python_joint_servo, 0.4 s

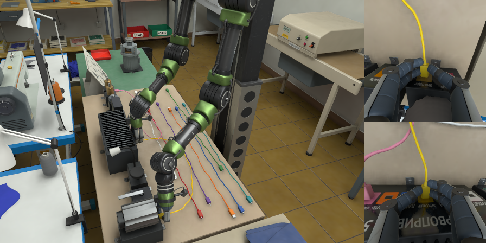R joints -41 13 60 -30 -90 -53, 438 22 864, 4 11 -99, -16 98 10, 8, tips 0 -13 144, 12 12 146, -12 13 147. L joints 32 7 66 -31 -54 -111, 434 480 850, 4 -12 -99, 8 99 -12, 8, tips 0 12 144, 12 -12 146, -12 -14 146. Torso joints 845. Base. Camera 628 1125 1768, -30 -76 -58, -94 34 4
right.servo_j([-0.708, 0.234, 1.040, -0.529, -1.570, -0.918])
right.gripper.move(0.008)
right.move_thumb(0.000, -0.013, 0.144)
right.move_index(0.012, 0.012, 0.146)
right.move_middle(-0.012, 0.013, 0.147)
left.servo_j([0.565, 0.123, 1.145, -0.546, -0.936, -1.940])
left.gripper.move(0.008)
left.move_thumb(0.000, 0.012, 0.144)
left.move_index(0.012, -0.012, 0.146)
left.move_middle(-0.012, -0.014, 0.146)
torso.move(0.845)
base.move(0.000, 0.000, 0.000)

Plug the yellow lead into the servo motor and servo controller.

right.servo_j([-0.708, 0.233, 1.056, -0.527, -1.584, -0.927])
right.gripper.move(0.019)
right.move_thumb(0.000, -0.019, 0.146)
right.move_index(0.012, 0.019, 0.147)
right.move_middle(-0.012, 0.019, 0.147)
left.servo_j([0.558, 0.116, 1.172, -0.540, -0.957, -1.946])
left.gripper.move(0.019)
left.move_thumb(0.000, 0.020, 0.145)
left.move_index(0.012, -0.018, 0.147)
left.move_middle(-0.012, -0.018, 0.146)
base.move(-0.001, 0.000, 0.001)
